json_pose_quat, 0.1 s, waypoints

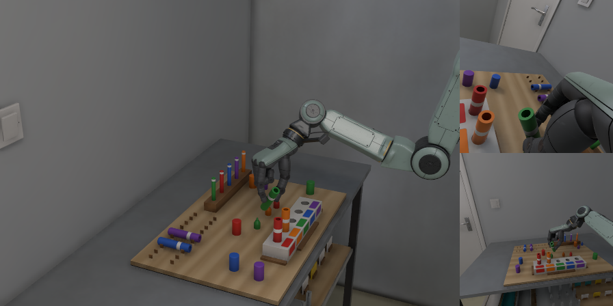R 512 292 123, -9 22 -97, 54 83 14, 7, tips 19 37 148, 21 73 151, 8 53 77, -14 51 68. Base. Camera -293 1582 899, 54 -74 -39, -81 -59 0
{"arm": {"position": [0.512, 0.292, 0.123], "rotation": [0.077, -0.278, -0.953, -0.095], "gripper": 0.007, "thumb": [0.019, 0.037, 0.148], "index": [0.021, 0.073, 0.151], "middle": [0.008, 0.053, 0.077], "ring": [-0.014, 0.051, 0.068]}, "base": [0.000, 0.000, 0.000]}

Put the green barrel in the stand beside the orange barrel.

{"arm": {"position": [0.490, 0.288, 0.133], "rotation": [0.136, -0.323, -0.931, -0.101], "gripper": 0.000, "thumb": [0.021, 0.048, 0.145], "index": [0.024, 0.060, 0.146], "middle": [0.008, 0.053, 0.076], "ring": [-0.014, 0.051, 0.069]}}
